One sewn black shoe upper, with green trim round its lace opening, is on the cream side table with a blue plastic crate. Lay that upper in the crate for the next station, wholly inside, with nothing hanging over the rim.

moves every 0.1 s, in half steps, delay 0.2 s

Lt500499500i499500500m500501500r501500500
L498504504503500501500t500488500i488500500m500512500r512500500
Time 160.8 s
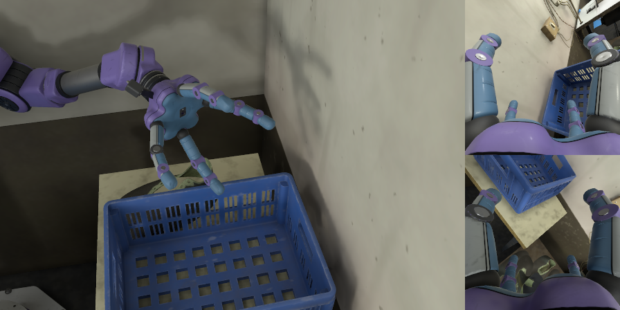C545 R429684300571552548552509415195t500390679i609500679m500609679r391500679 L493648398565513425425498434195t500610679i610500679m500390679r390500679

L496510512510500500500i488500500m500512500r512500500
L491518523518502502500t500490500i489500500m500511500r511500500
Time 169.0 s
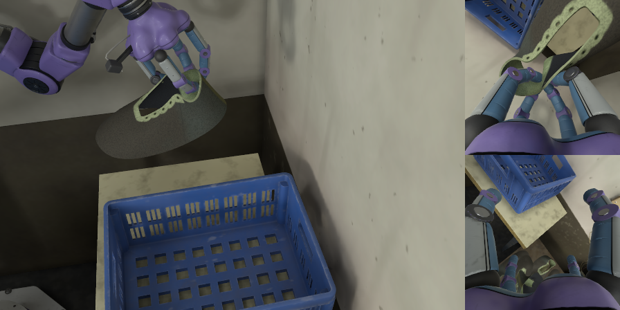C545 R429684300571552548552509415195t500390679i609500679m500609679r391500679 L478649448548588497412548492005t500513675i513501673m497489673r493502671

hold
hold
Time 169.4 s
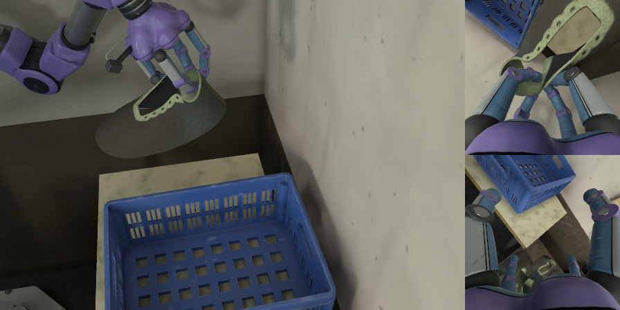C545 R429684300571552548552509415195t500390679i609500679m500609679r391500679 L478649448548588497412548492005t500513675i513501673m497489673r493502671

hold
hold
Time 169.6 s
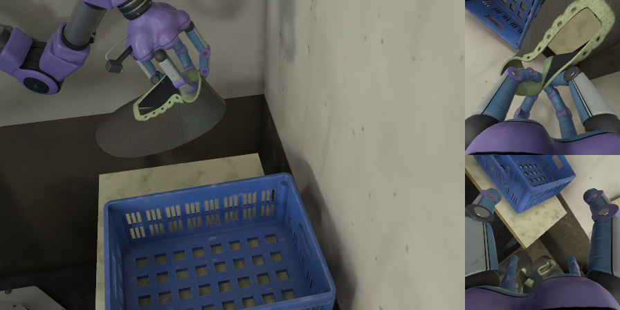C545 R429684300571552548552509415195t500390679i609500679m500609679r391500679 L478649448548588497412548492005t500513675i513501673m497489673r493502671

hold
hold
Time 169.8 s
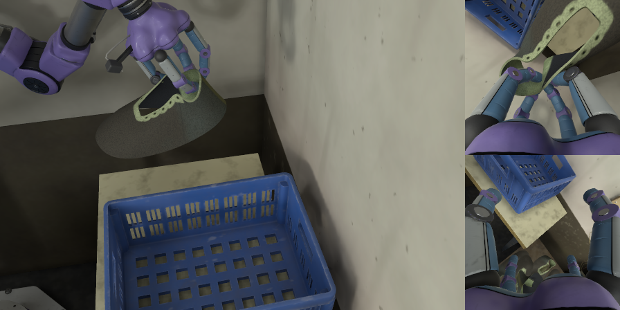C545 R429684300571552548552509415195t500390679i609500679m500609679r391500679 L478649448548588497412548492005t500513675i513501673m497489673r493502671

hold
hold
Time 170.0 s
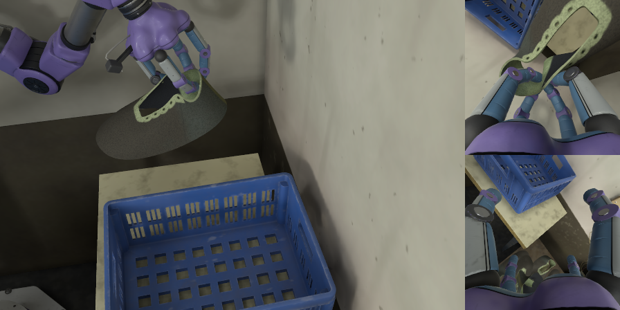C545 R429684300571552548552509415195t500390679i609500679m500609679r391500679 L478649448548588497412548492005t500513675i513501673m497489673r493502671

hold
hold
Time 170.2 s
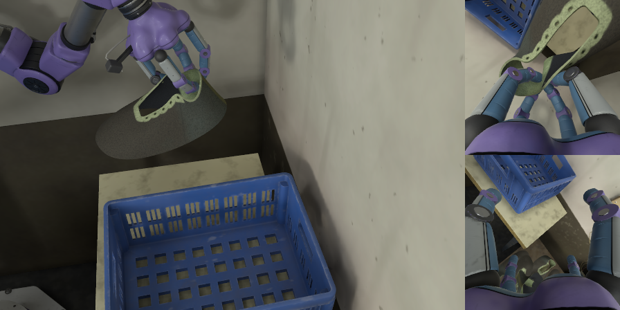C545 R429684300571552548552509415195t500390679i609500679m500609679r391500679 L478649448548588497412548492005t500513675i513501673m497489673r493502671

hold
hold
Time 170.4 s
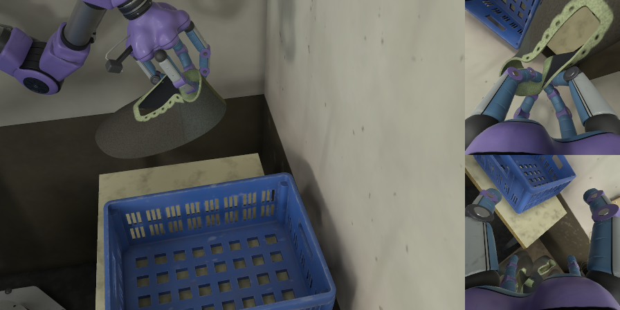C545 R429684300571552548552509415195t500390679i609500679m500609679r391500679 L478649448548588497412548492005t500513675i513501673m497489673r493502671

hold
hold
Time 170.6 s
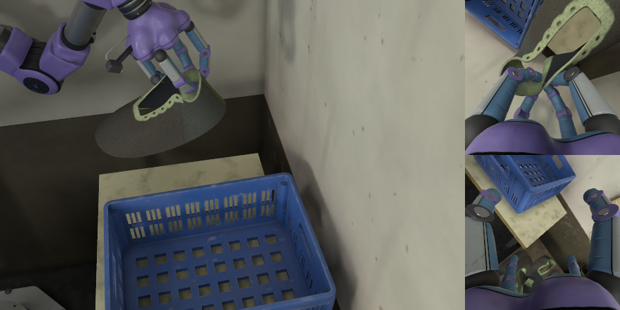C545 R429684300571552548552509415195t500390679i609500679m500609679r391500679 L478649448548588497412548492005t500513675i513501673m497489673r493502671

L506500481
L513498459498500501500
L521498432496500501500
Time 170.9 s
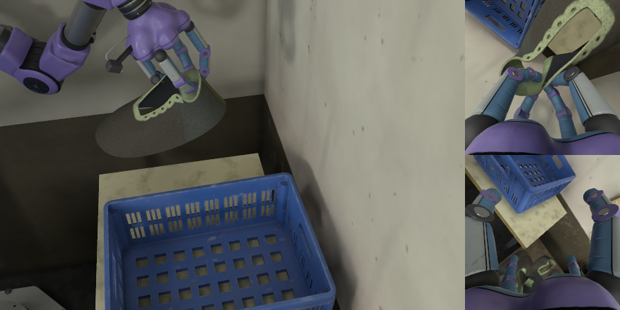C545 R429684300571552548552509415195t500390679i609500679m500609679r391500679 L478649448548588497412548492005t500513675i513501673m497489673r493502671

L529496415497498499500
L533498400497498499500
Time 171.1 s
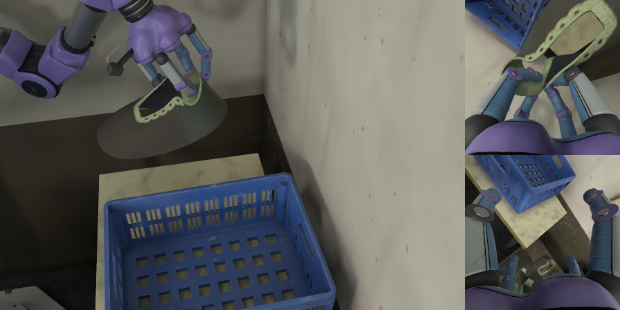C545 R429684300571552548552509415195t500390679i609500679m500609679r391500679 L480649444548588497412547492005t500513675i513501673m497489673r493502671

L536496390497498499500
L536496390496496498500
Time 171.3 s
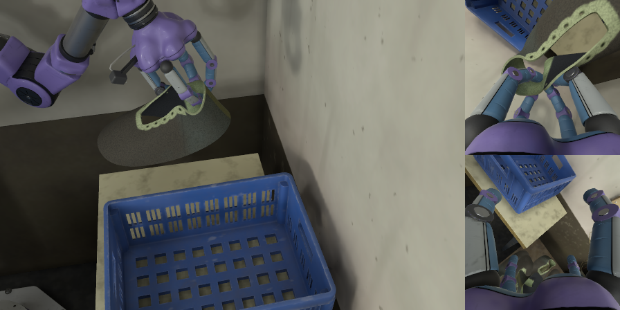C545 R429684300571552548552509415195t500390679i609500679m500609679r391500679 L483649436547588496412547491005t500513675i513501673m497489673r493502671

L536496390496496498500
L538496389496498498500
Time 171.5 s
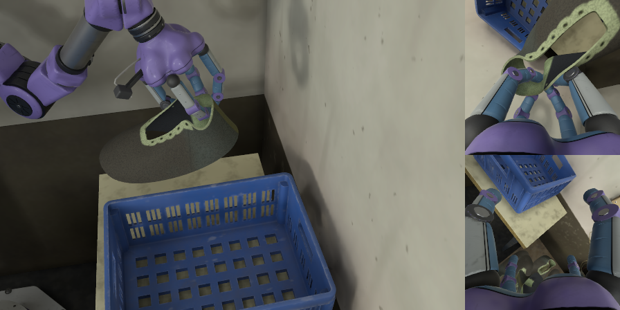C545 R429684300571552548552509415195t500390679i609500679m500609679r391500679 L487648425547588495412546490005t500513675i513501673m497489673r493502671

L538496389493498497500
L536506390
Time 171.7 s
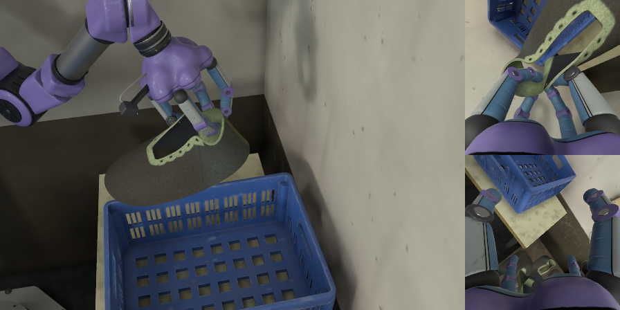C545 R429684300571552548552509415195t500390679i609500679m500609679r391500679 L491648413547588495412546488005t500513675i513501673m497489673r493502671

L534522397495498496500
L526554421
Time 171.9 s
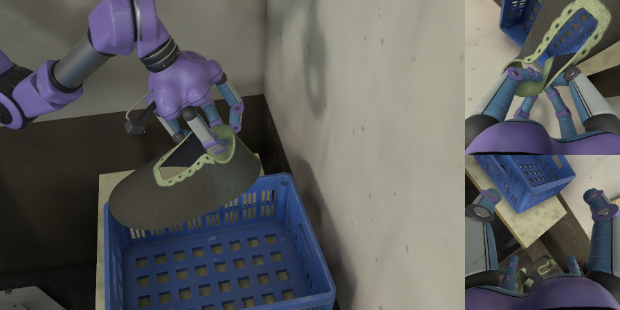C545 R429684300571552548552509415195t500390679i609500679m500609679r391500679 L495648402547588494412546487005t500513675i513501673m497489673r493502671

L517586450496500498500
L507608476
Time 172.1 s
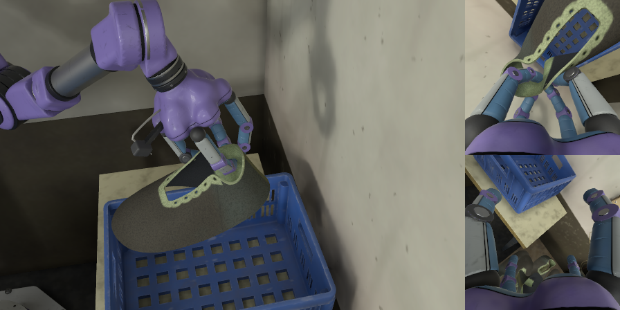C545 R429684300571552548552509415195t500390679i609500679m500609679r391500679 L498650391547588493412546485005t500513675i513501673m497489673r493501671

L504616492
L500620500
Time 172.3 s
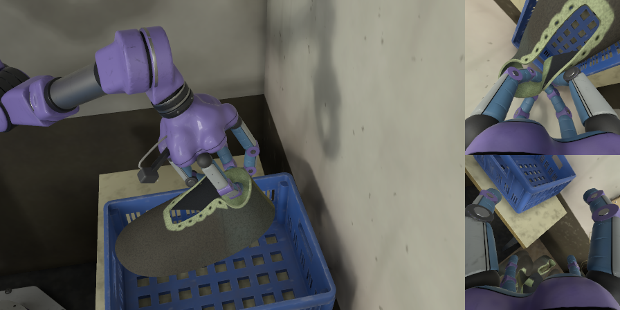C545 R429684300571552548552509415195t500390679i609500679m500609679r391500679 L500658385547588493412546485005t500513675i513501673m497489673r493501671

L501620504
L505620504
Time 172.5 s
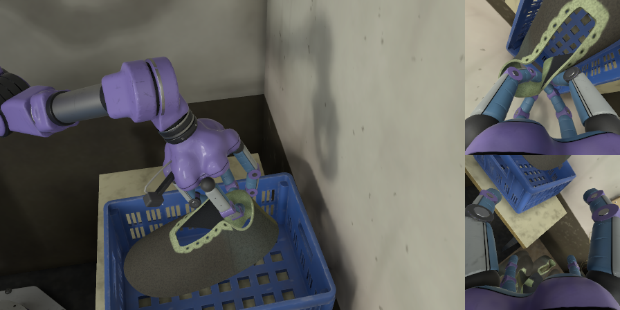C545 R429684300571552548552509415195t500390679i609500679m500609679r391500679 L501667384547588492412546485005t500513675i513501673m497489673r493501671

L511616505
L519610504
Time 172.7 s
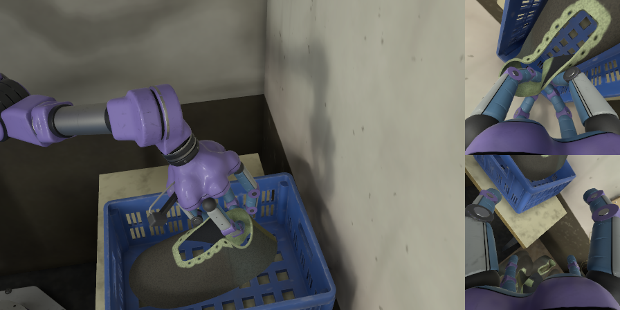C545 R429684300571552548552509415195t500390679i609500679m500609679r391500679 L501682383547588492412546485005t500513675i513501673m497489673r493501671

L522604504
L519590504
